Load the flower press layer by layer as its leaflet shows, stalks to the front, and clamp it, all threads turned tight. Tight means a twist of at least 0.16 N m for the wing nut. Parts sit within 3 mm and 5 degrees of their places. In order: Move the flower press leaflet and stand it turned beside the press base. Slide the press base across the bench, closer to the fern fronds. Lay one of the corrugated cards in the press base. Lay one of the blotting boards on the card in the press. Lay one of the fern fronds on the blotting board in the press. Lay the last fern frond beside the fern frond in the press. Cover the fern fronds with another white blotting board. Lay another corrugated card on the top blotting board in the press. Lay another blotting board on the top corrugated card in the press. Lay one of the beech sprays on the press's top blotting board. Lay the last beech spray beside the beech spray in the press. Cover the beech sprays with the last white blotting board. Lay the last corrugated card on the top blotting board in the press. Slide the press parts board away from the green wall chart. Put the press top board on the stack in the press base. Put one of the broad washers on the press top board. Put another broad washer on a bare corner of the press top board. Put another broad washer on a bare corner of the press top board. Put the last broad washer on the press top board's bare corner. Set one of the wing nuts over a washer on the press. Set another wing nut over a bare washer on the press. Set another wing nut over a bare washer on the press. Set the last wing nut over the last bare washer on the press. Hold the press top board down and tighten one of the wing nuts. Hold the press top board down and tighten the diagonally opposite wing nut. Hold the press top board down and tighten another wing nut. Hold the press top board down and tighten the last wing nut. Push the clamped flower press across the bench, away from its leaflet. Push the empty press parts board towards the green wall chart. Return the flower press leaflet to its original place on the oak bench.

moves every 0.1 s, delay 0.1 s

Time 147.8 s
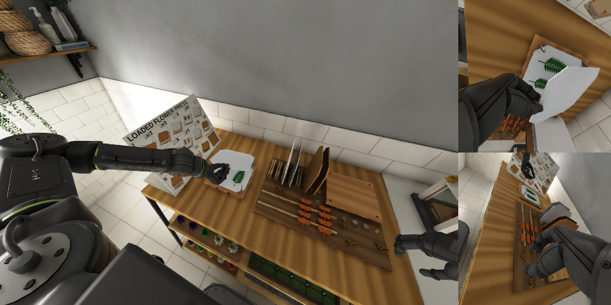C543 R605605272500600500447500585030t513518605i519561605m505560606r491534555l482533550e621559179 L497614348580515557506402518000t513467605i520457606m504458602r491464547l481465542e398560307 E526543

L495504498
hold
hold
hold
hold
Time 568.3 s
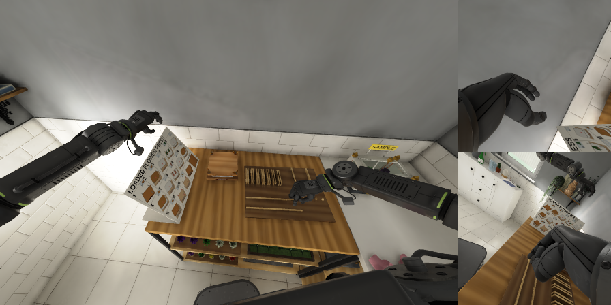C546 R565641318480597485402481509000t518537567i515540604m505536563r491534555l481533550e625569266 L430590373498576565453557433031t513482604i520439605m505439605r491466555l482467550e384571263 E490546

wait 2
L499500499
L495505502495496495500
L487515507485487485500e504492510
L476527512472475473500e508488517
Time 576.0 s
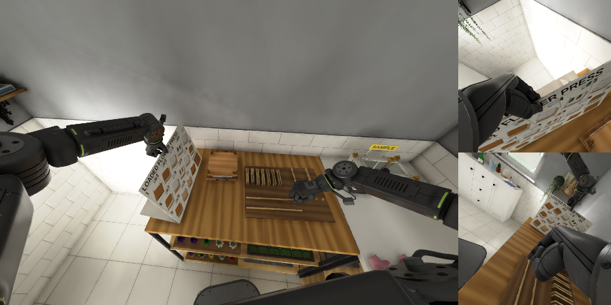C546 R565641318479597485402481509000t518537567i515540604m505536563r491534555l481533550e625569266 L430622370535590526594467489000t512468604i520458605m504457605r492465547l482465543e407551289 E490546

L499490498
hold
hold
hold
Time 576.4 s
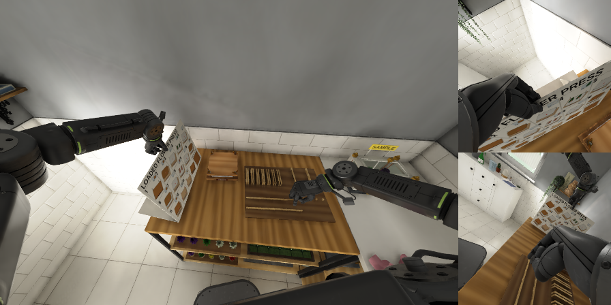C546 R565641318480597485402481509000t518537567i515540604m505536563r491534555l481533550e625569266 L430620370535590526594467489000t512468604i520458605m504457605r492465547l482465543e407550289 E490546

L498498496
L497499492500501500500
L495499487500502500500
L493499483500504500500
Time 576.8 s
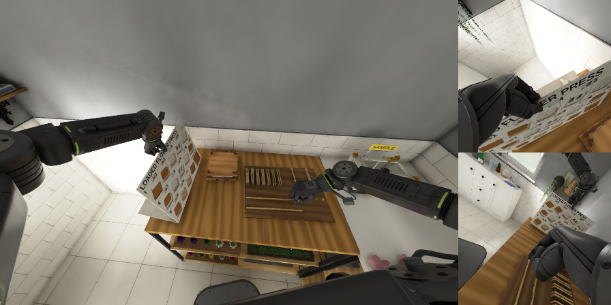C546 R565641318479597485402481509000t518537567i515540604m505536563r491534555l481533550e625569266 L429620368535590525594467488000t512468604i520458605m504457605r492465547l482465543e405549288 E490546

L490499478500505500500
L489499474500505500500e480493483
L488500470500507500500e477493479
L487500468499508500500e477495478
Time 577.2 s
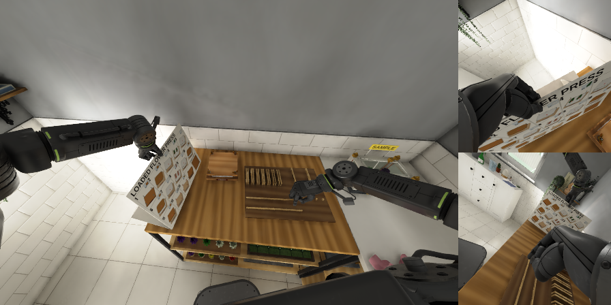C546 R565641318479597485402481509000t518537567i515540604m505536563r491534555l481533550e625569266 L426620360536590523593467482000t512468604i520458605m504458605r492465547l482465543e398547282 E490546

L488500468499510499500e477497477
L489500469499511499500
L491500471499512500500
L493500473499513500500
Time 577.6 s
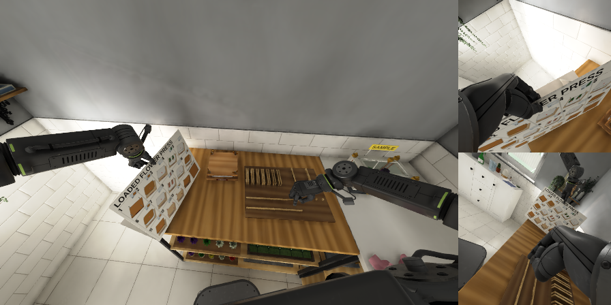C546 R565641318480597485402481509000t518537567i515540604m505536563r491534555l481533550e625569266 L422621349539590518589467470000t512468604i520458605m504458605r492465547l482465543e389546273 E490546

L495499475500514500500
L496499477500515500500
L497499477500516500500t506469482r500499500
L497499477500516500500
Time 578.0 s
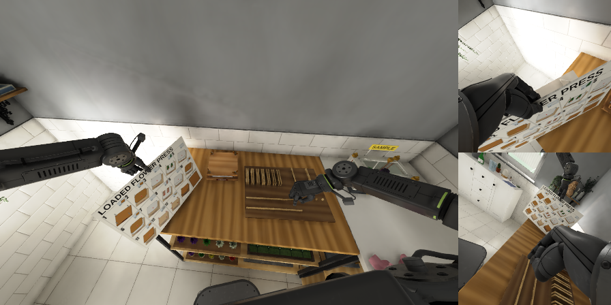C546 R565641318480597485402481509000t518537567i515540604m505536563r491534555l481533550e625569266 L421621340541590510583467454000t512468604i520458605m504457605r492465547l482465543e384547265 E490546

L498499478500516499500
L499499479499515499500
L500498481499515499500e493498485
L501498483500515500500
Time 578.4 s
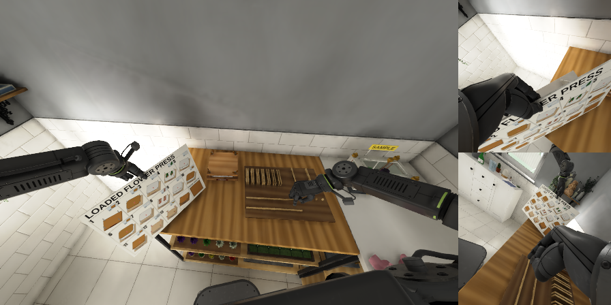C546 R565641318480597485402481509000t518537567i515540604m505536563r491534555l481533550e625569266 L420621333543590502572467439000t513467604i520458606m504457605r492464547l482465543e380547258 E490546

L502498487500516500500
L504499489500516500500
L505499492500516500500
L506499494500515500500
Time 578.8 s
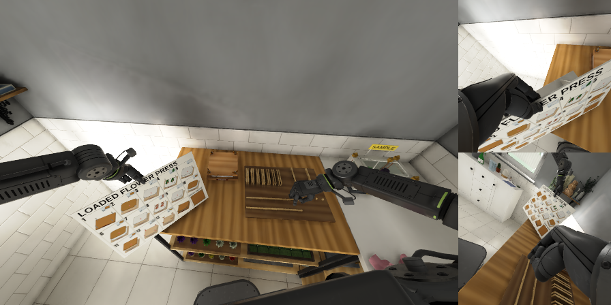C546 R565641318480597485402481509000t518537567i515540604m505536563r491534555l481533550e625569266 L422621329542590493559467426000t513467604i520458606m504457605r492464547l482465543e378547254 E490546

L506499496500515500500
L507499496500515499500
L508498496500515499500
L508498496500515500500
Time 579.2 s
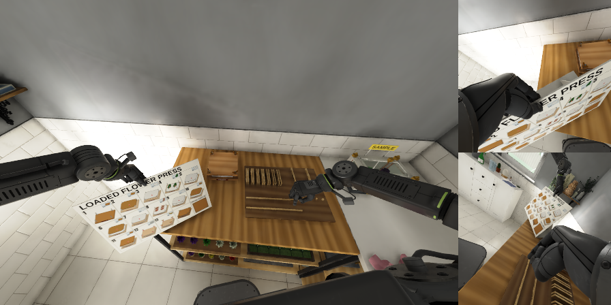C546 R565641318480597485402481509000t518537567i515540604m505536563r491534555l481533550e625569266 L424621328541590485543467416000t513467604i520458606m504457605r492464547l482465543e378547254 E490546

L508498495500516500500
L508499495500516500500e502497504
L510499495500515500500
L512499495500515500500
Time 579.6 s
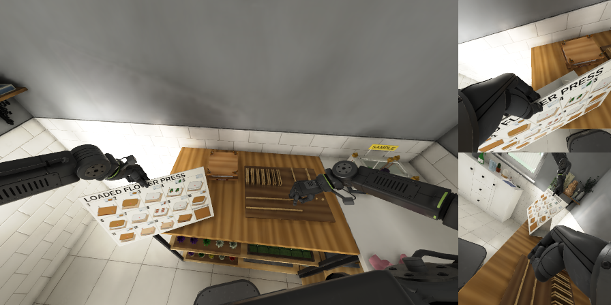C546 R565641318480597485402481509000t518537567i515540604m505536563r491534555l481533550e625569266 L427621326537590478526467409000t513467604i520458606m504457605r492464547l482465543e379547255 E490546

L516498496500514499500
L520498497500513499500i494517491
L527498499500512500500
L533499501500511500500
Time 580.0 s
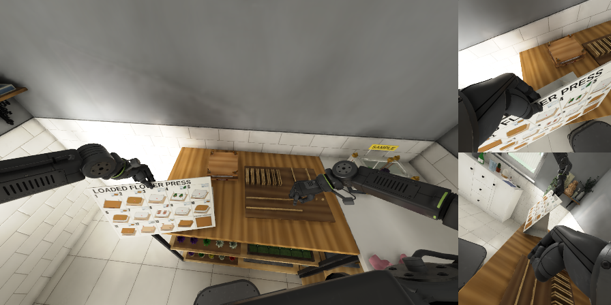C546 R565641318480597485402481509000t518537567i515540604m505536563r491534555l481533550e625569266 L434621325533590472511467406000t513467604i521458605m504457605r492464547l482465543e380547258 E490546

L539499503500510500500e516495528
L543499505500509500500e520495532
L543498506500508500500e521494531
L541498506500507499500
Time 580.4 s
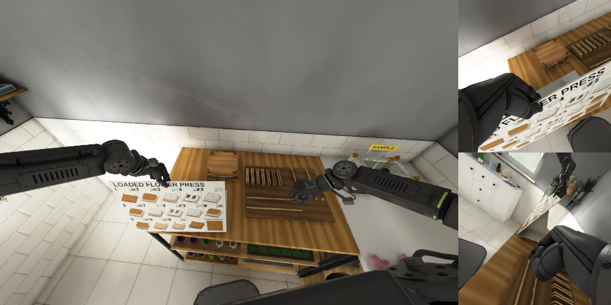C546 R565641318480597485402481509000t518537567i515540604m505536563r491534555l481533550e625569266 L448621327528590468500467406000t513468604i521458605m504457605r492464547l482465543e386545269 E490546

L534498504500506499500
L528498503500504499500
L520498502500503500500
L513499501
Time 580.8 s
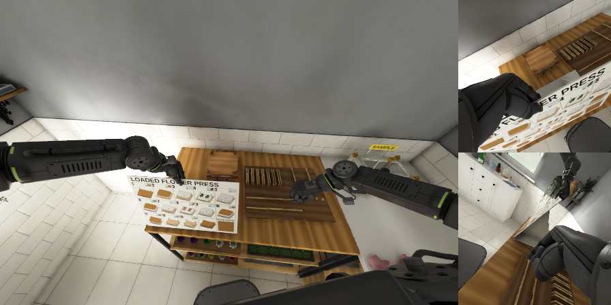C546 R565640318480597485402481509000t518537567i515540604m505536563r491534555l481533550e625569266 L459621329527590466494467406000t513468604i521458605m504457605r492464547l482465543e392545276 E490546

L507499500501501500500
hold
hold
hold
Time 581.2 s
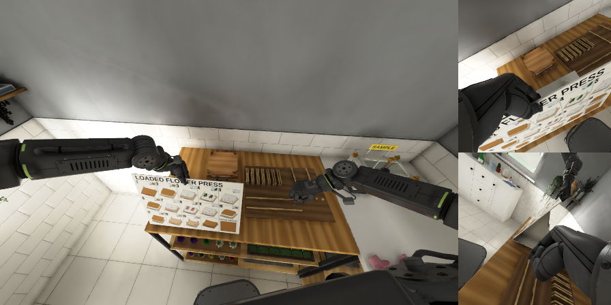C546 R565640318480597485402481509000t518537567i515540604m505536563r491534555l481533550e625569266 L461621329526590467493467406000t513468604i521458605m504457605r492464547l482465543e393545277 E490546

hold
hold
hold
L499499499
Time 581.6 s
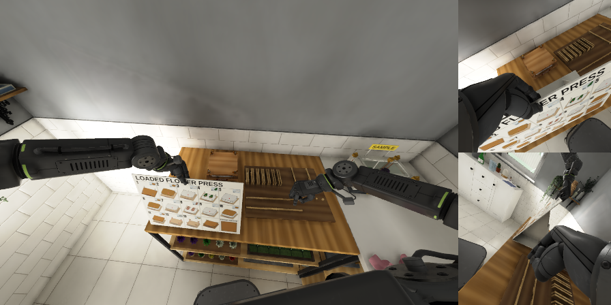C546 R565640318480597485402481509000t518537567i515540604m505536563r491534555l481533550e625569266 L461621329527590467493467406000t513467604i521458605m504457605r492464547l482465543e393545277 E490546

hold
hold
L499501498
L500503498
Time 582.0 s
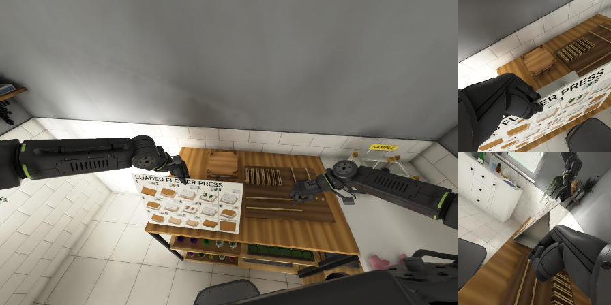C546 R565640318480597485402481509000t518537567i515540604m505536563r491534555l481533550e625569266 L461621330526590467493467406000t513468604i521458605m504457605r492464547l482465543e393545277 E490546

L501506498500500501500
L502508498
L503509499500500501500
L503509500499500501500
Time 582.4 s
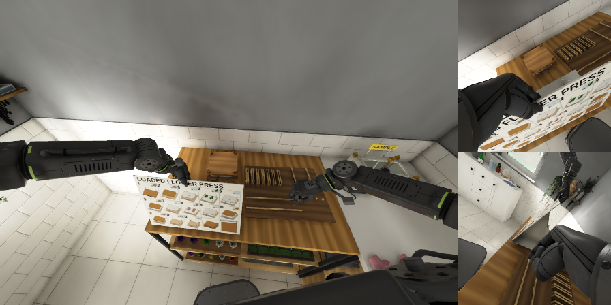C546 R565640318480597485402481509000t518537567i515540604m505536563r491534555l481533550e625569266 L462624329525591467493467406000t513468604i521458605m504457605r492464547l482465543e394546279 E490546

L502508505497500501500
L502508511495500501500
L502508517493500501500
L502508520492500501500e520507518
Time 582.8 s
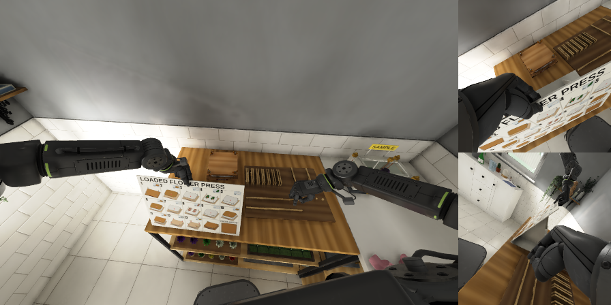C546 R565640318480597485402481509000t518537567i515540604m505536563r491534555l481533550e625569266 L463627333524589461493462408000t513468604i521458605m504457605r492464547l482465543e398549283 E490546

L502508521491500501500e523508519
L502509520491500502500
L502509519492500501500
L502509517493500501500
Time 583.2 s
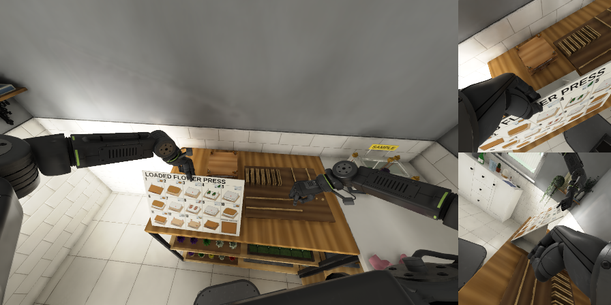C546 R565640318480597485402481509000t518537567i515540604m505536563r491534555l481533550e625569266 L464631341523584451494451413000t513467604i521458605m504457605r492464547l482465543e406552289 E490546

L501507514494500501500
L500506511495500501500
L500504508496500500500
L500503505497500500500
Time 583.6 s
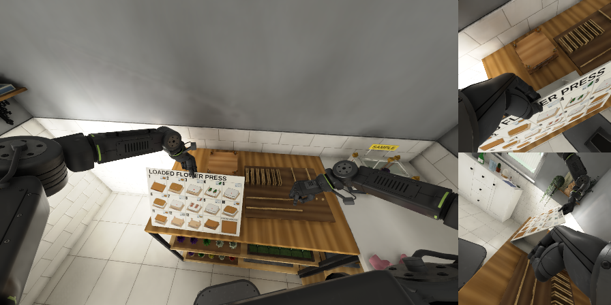C546 R565640318480597485402481509000t518537567i515540604m505536563r491534555l481533550e625569266 L464633345522581445494445417000t513468604i521459605m504458605r492464547l482465543e412556292 E490546

hold
hold
hold
L499502500t504475488i495512494m500510494
Lt501491497i498504498m500503498
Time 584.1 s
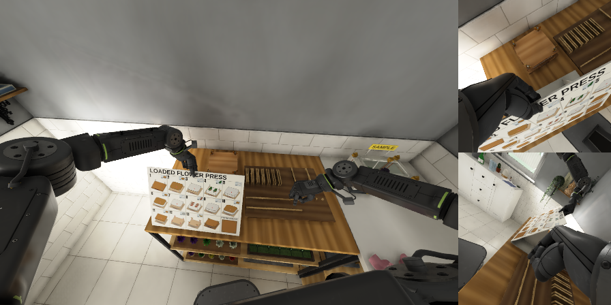C546 R565640318480597485402481509000t518537567i515540604m505536563r491534555l481533550e625569266 L465633347522580444494444418000t513468604i520459605m504458605r492464547l482465543e413557294 E490546

Lt500500499i500499500m500499500
Lt500500499i499498501m501498501
Lt500500499i500497500m500497500
Lt500500499i500497500m500497500
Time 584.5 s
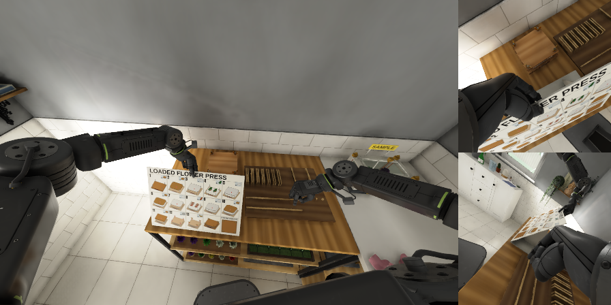C546 R565640318480597485402481509000t518537567i515540604m505536563r491534555l481533550e625569266 L464634347522580444494444418002t512473604i521458606m504457605r492464547l482465543e414557294 E490546

Lt500502500i500492500m500493500r500501501l500500501
Lt501508500i501486501m500488501l500501503
Lt501512500i500486500m501485501r500502505
Lt501510500i499488499r500501504l501501504
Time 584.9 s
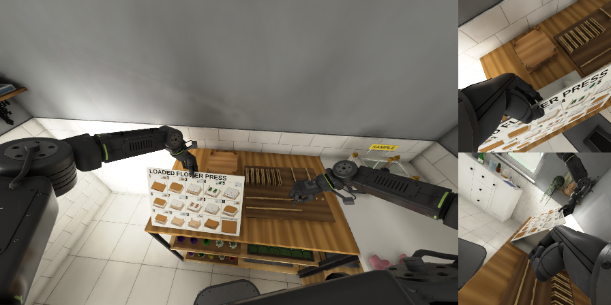C546 R565640318480597485402481509000t518537567i515540604m505536563r491534555l481533550e625569266 L465634346522580444494444418017t513478604i521449606m504448605r492465548l482466545e413557293 E490546

Lt500502500i499492499l500500503
Lr500500502
Li500498500
Lr500500502l500500501
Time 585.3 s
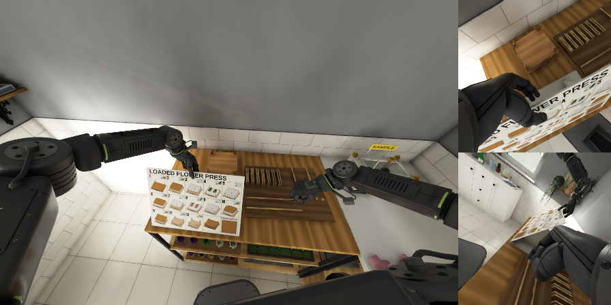C546 R565640318480597485402481509000t518537567i515540604m505536563r491534555l481533550e625569266 L464634346522580444494444418031t513483604i520439605m505439605r492466553l481466548e413557293 E490546

L499498499r500500503l501501502
L500493502
L500487505
L501479509
L501473511
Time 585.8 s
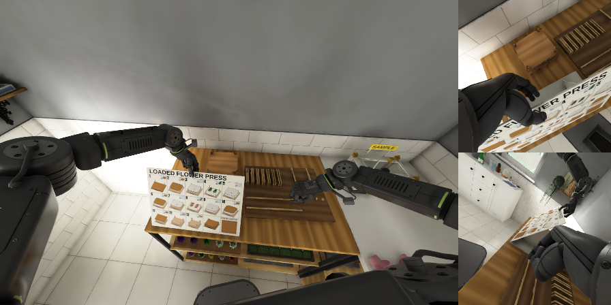C546 R565640318480597485402481509000t518537567i515540604m505536563r491534555l481533550e625569266 L465631348522580444494444418030t513482604i520439605m505439605r492466555l482467550e414556294 E490546

L501463511
L500457508e505479502
L499458504
L499464501
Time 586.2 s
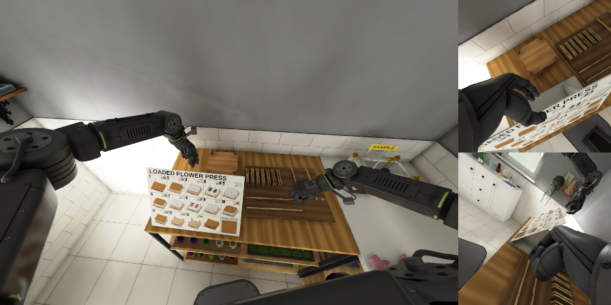C546 R565641318479597485402481509000t518537567i515540604m505536563r491534555l481533550e625569266 L465618352522580444494444417030t513482604i520439605m505439605r492466555l482467550e415549294 E490546

L499477500
hold
hold
hold
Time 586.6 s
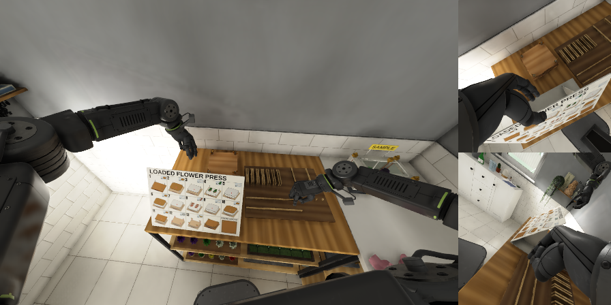C546 R565641318480597485402481509000t518537567i515540604m505536563r491534555l481533550e625569266 L465611353522580444494444417030t513482604i520439605m505439605r492466555l482467550e415547294 E490546

hold
hold
Lt500503501i500496501m500498500r500500501
L499499498t499511501i500487502m500491501r500502510l500501503
Lt500521500i499480501m499482501r498490534l500500521
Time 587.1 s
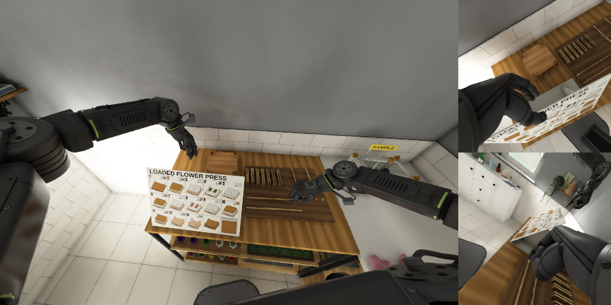C546 R565641318480597485402481509000t518537567i515540604m505536563r491534555l481533550e625569266 L465611353522580444494444418038t513486605i520434606m505437606r492467558l482468551e415547294 E490546

Lt500524498i498477498m498480501r497467545l497480538
Lt500518498m498481499r496445534l494451533
Lt500510498m499487498r499458515l492446514
Li499497499r501477501l496464498
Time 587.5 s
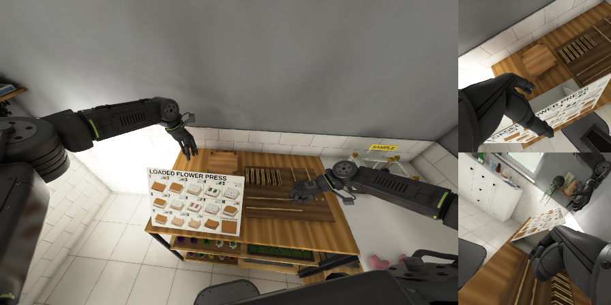C546 R565641318480597485402481509000t518537567i515540604m505536563r491534555l481533550e625569266 L465611353522580444494444418081t512510603i518412605m503413606r488421604l477427591e415547294 E490546

Lr501489498l500487496
Li500499500m500499500
Rt500500507i499508502m500500503r500500501 Ll501498499
Rt498492525i499524504m499503517r500498511l500498505
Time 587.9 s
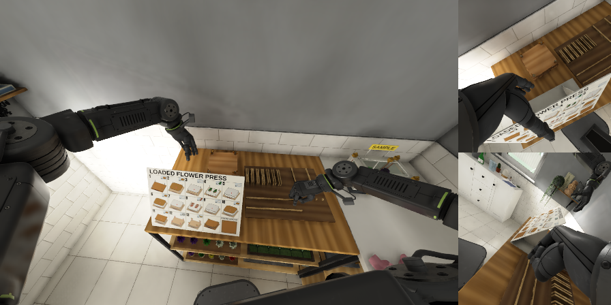C546 R565641318480597485402481509000t518538568i515541605m505536563r491534555l481533550e625569266 L465611353522580444494444418081t512511603i518411604m503410605r489410602l477414587e415547294 E490546

Rt496472536i501539502m498520535r499509533l500500522
Rt496457529i502537499m498547538r498539545l497521539
Rt497461513i504524497m499545525r498555534l494551532
Rt498475500i503513497m500533508r499542515l495553513
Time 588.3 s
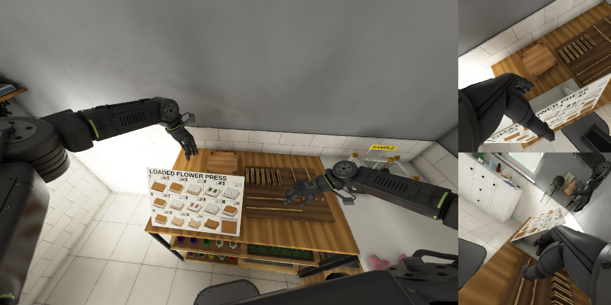C546 R565641318480597485402481509065t513500606i516582606m503574606r490565602l478551590e625569266 L465611353522580444494444418081t512511603i518411604m503410605r489410602l477412586e415547294 E490546

Ri502507498m500516500r500524500l499532498
Rr500510498l500513494
hold
hold
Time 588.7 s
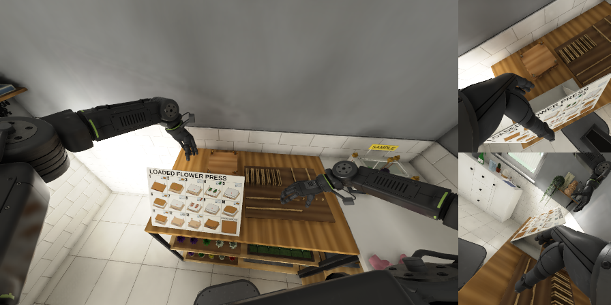C546 R565641318480597485402481509080t512490603i518589604m503590606r489589602l477585587e625569266 L465611353522580444494444418081t512511603i518411604m503410605r489410602l477412586e415547294 E490546

hold
hold
hold
hold
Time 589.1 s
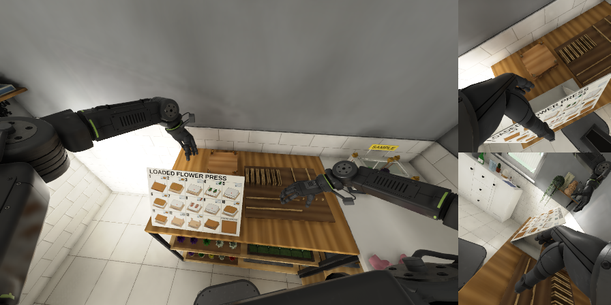C546 R565641318480597485402481509080t512490603i518589604m503590606r489590602l477585587e625569266 L465611353522580444494444418081t512511603i518411604m503410605r489410602l477412586e415547294 E490546

hold
hold
hold
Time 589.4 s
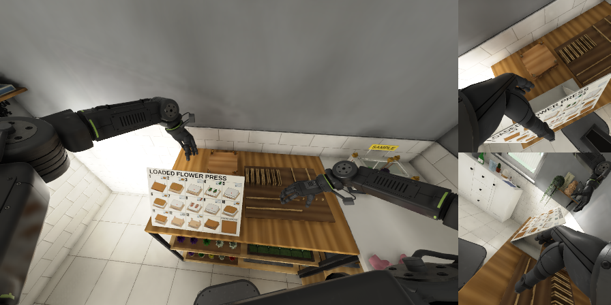C546 R565641318480597485402481509080t512490603i518589604m503590606r489590602l477585587e625569266 L465611353522580444494444418081t512511603i518411604m503410605r489410602l477412586e415547294 E490546

hold
hold
hold
hold
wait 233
done
